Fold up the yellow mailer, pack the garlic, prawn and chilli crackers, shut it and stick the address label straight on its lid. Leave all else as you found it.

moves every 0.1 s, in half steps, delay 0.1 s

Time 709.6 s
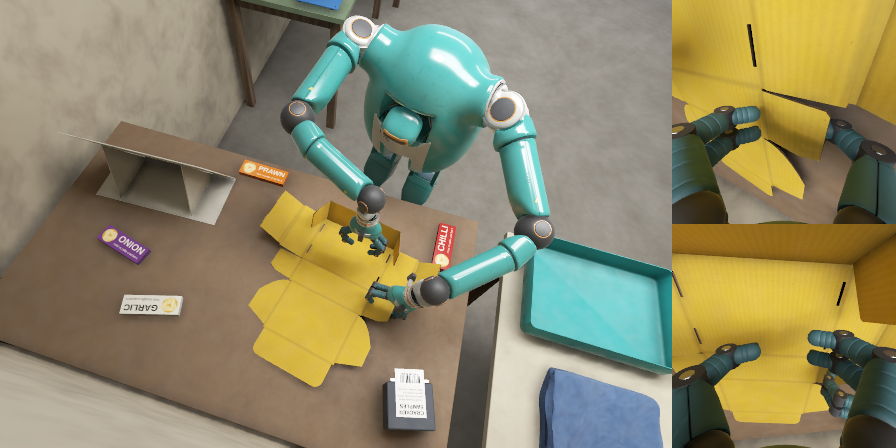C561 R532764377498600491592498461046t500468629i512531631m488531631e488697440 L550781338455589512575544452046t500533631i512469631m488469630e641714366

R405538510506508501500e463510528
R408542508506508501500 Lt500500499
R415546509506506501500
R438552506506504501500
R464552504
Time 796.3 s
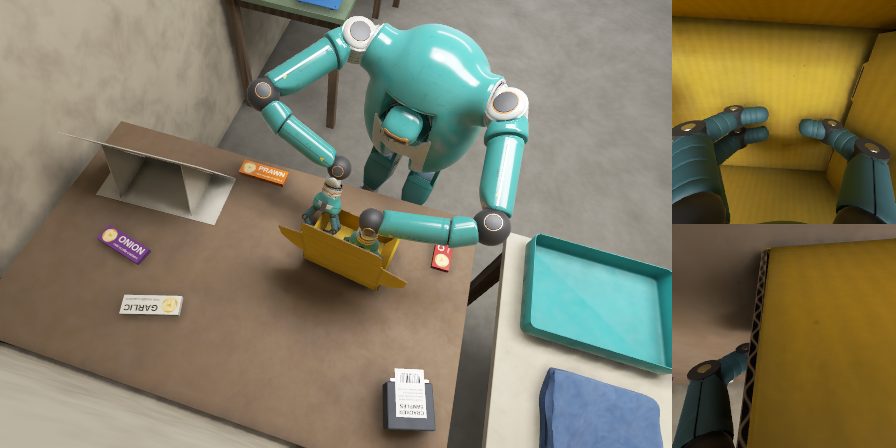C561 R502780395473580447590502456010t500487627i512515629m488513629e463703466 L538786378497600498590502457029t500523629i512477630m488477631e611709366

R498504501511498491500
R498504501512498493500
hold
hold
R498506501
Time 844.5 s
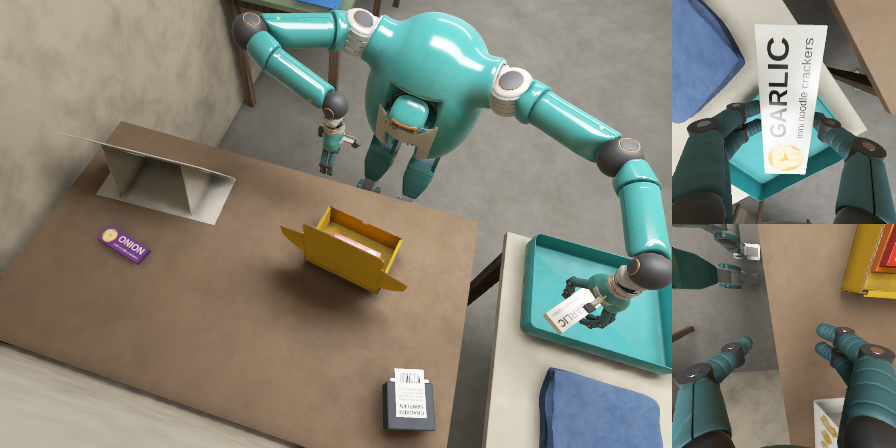C561 R513746444500600500466500406071t500456645i512543646m488544647e456670488 L665729322500600500452500588050t500537645i512470647m488470646e681674396

hold
hold
hold
L478504510500504500500
L454508520500510500500
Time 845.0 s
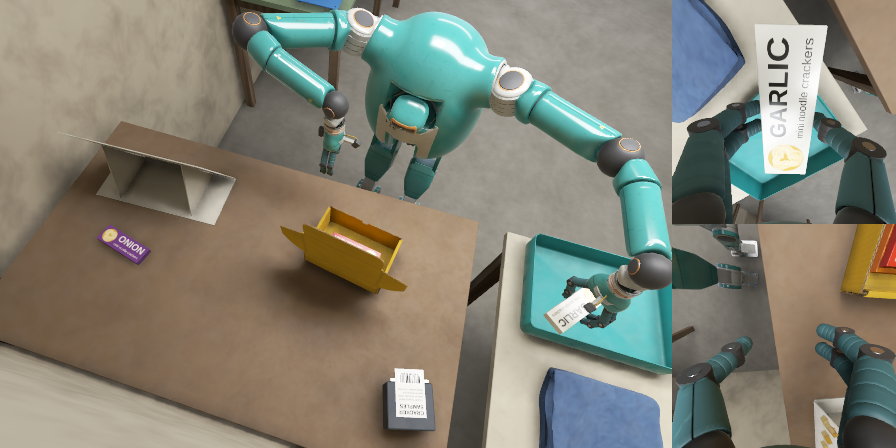C561 R513746444500600500466500406071t500456645i512543646m488544647e456670488 L665729323500600500452500588050t500537645i512470647m488470646e681674396

L426514531500516500500
L406518539500518500500
L395518544500520500500
L396518546501522502500
L396520546503522501500e480502485
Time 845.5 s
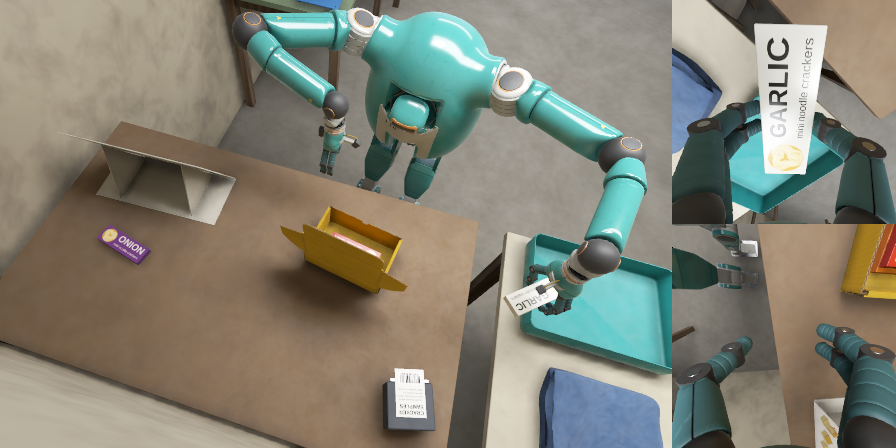C561 R513746444500600500466500406071t500456645i512543646m488544647e456670488 L642733333501600499467501594050t500537645i512470647m488470646e682675397

L396520546503522501500
L395520544501522502500
L395520544501520502500
L395520544500520500500
L396520546500522500500
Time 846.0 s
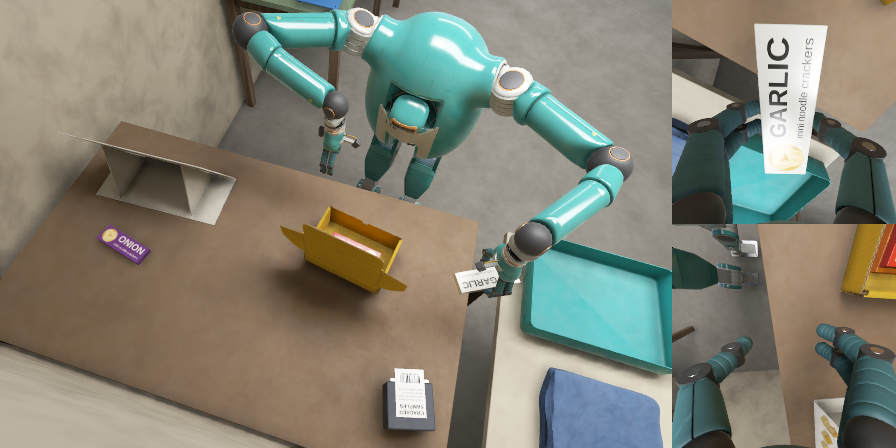C561 R513746444500600500466500406071t500456645i512543646m488544647e456670488 L614739345501600500487500599050t500537645i512470647m488470646e674677391

L397520545501522502500e442512472
L397518545501522502500e436510473
L396518546501522502500e430516474
L395520544500520500500e424518477
L397520543500520500500
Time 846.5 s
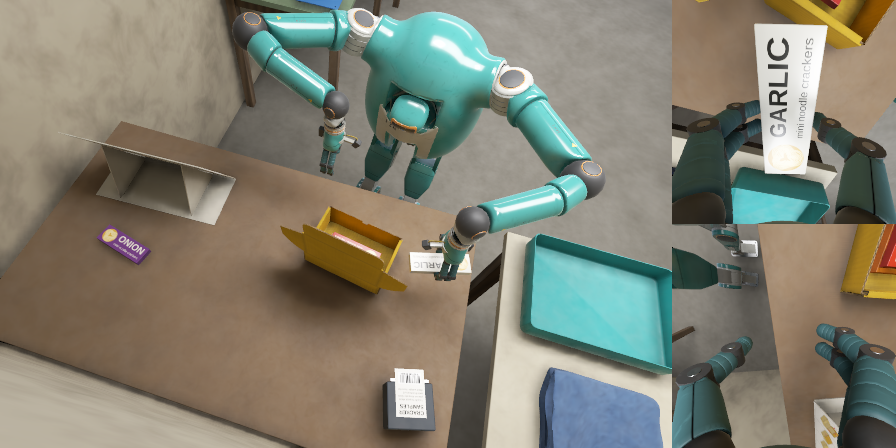C561 R513746444500600500466500406071t500456645i512543646m488544647e456670488 L586744357500600500508500600050t500537645i512470647m488470646e658681384

L397520545501522502500
L397520545501522502500
L397518543500522500500
L397520543500520500500e403512502
L397520545500520500500
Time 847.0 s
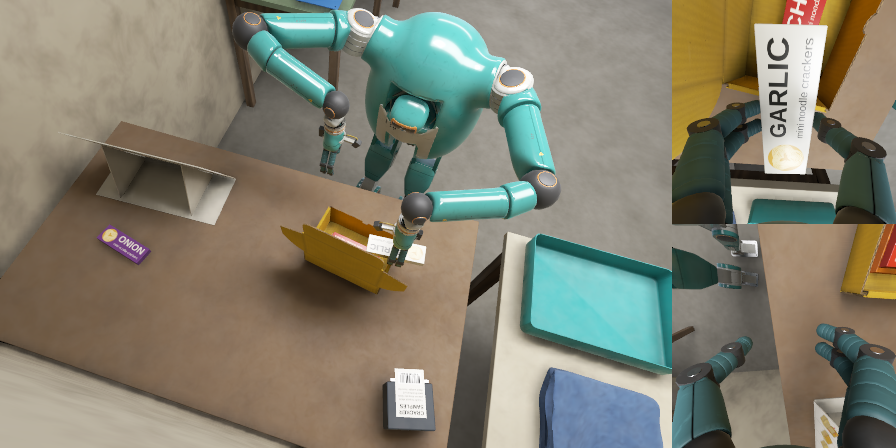C561 R514746444500600500466500406071t500456645i512543646m488544647e456670488 L557749369501600500528499596050t500537645i512470647m488470646e633687380

L401518543498520501500
L408518540499520503500
L432512529499514503500
L458506518500508500500
L482504509500504500500
